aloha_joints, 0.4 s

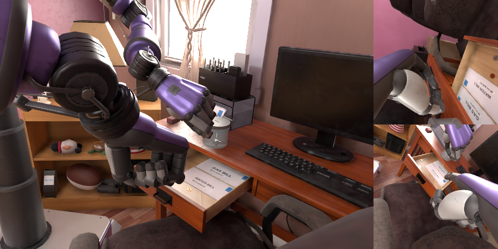R joints 51 59 -78 97 87 -41 -44, 658 -401 228, 4 -10 -99, 34 94 -8, 0, tips 57 136 165, 47 251 169, 9 70 112, -17 66 103, -39 66 96. L joints 50 22 -93 91 -10 -55 41, 781 39 202, 56 28 -78, -59 79 -15, 0, tips 29 -64 196, 31 -99 198, 11 -78 113, -17 -74 101, -38 -72 92. Torso joints 697. Camera 792 -865 622, -8 92 -39, 99 11 4
[0.878, 0.382, -1.620, 1.584, -0.181, -0.954, 0.713, 0.00, 0.029, -0.064, 0.196, 0.031, -0.099, 0.198, 0.011, -0.078, 0.113, -0.017, -0.074, 0.101, -0.038, -0.072, 0.092, 0.891, 1.037, -1.369, 1.685, 1.512, -0.716, -0.765, 0.00, 0.057, 0.136, 0.165, 0.047, 0.251, 0.169, 0.009, 0.070, 0.112, -0.017, 0.066, 0.103, -0.039, 0.066, 0.096, 0.697]

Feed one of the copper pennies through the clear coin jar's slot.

[0.912, 0.510, -1.697, 1.665, -0.377, -0.957, 0.634, 0.00, 0.029, -0.068, 0.195, 0.032, -0.095, 0.196, 0.011, -0.078, 0.113, -0.018, -0.074, 0.101, -0.037, -0.072, 0.092, 0.891, 1.038, -1.369, 1.687, 1.510, -0.714, -0.763, 0.00, 0.057, 0.136, 0.165, 0.047, 0.251, 0.169, 0.009, 0.070, 0.112, -0.017, 0.066, 0.102, -0.038, 0.066, 0.096, 0.696]
